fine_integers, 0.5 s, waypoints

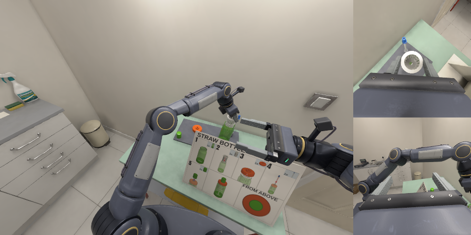R 345 -131 400, 27 96 -7, 96 -28 -2, 110. L 623 -182 241, 24 -51 -82, -90 -43 1, 59. Base. Camera 54 17 686, 73 17 -67, 23 -97 0
34500,-13141,40009,-14769,-10891,-13554,11000,62314,-18160,24142,23108,-14481,7150,5872,0,0,0

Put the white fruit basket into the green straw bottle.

34420,-13045,40050,-14768,-10908,-13562,11000,62314,-18160,19542,23100,-14495,7149,5484,2,-31,-4
